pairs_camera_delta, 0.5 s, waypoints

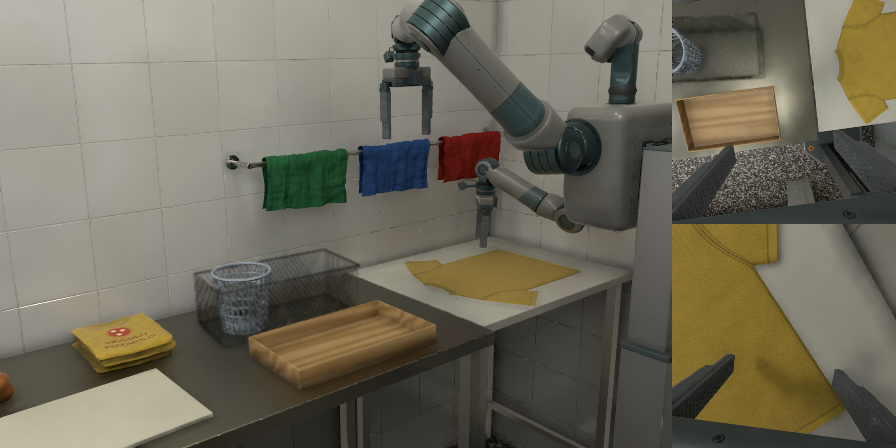R 526 53 2393, -3 96 26, 9 -26 96, 128. L 186 -240 1727, 3 97 24, 80 -16 57, 128. Base. Camera 710, -2 -97 -24

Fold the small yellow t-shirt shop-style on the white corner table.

R: position x=+85 y=-14 z=+59 rotation rx=+3.3 ry=-37.2 rz=-11.0 | L: position x=+0 y=+0 z=+0 rotation rx=+0.0 ry=+0.0 rz=+0.0 | base forward=+0 left=+0 turn_left=+0.0
